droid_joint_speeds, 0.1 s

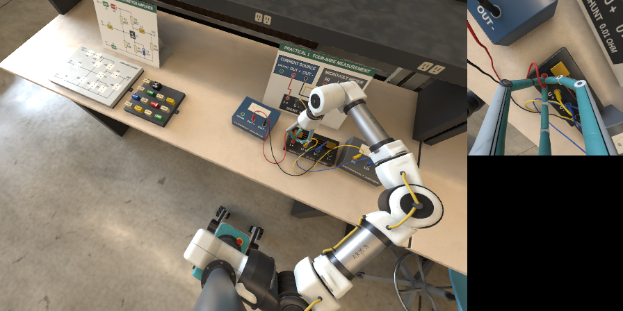R joints 123 24 -110 74 -67 86 -72, 636 -45 84, 3 2 -100, 46 -89 0, 4, tips 0 -8 199, 6 3 199, -9 5 199. Torso joints 234. Base. Camera 161 22 850, 31 18 -93, 48 -88 0

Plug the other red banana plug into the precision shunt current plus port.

[0.00, 0.00, 0.00, 0.00, 0.00, 0.00, 0.00, 0.94, 0.000, 0.000, 0.000, 0.010, 0.003, 0.001, 0.000, 0.000, 0.000, 0.000, 0.000, 0.000, 0.00]
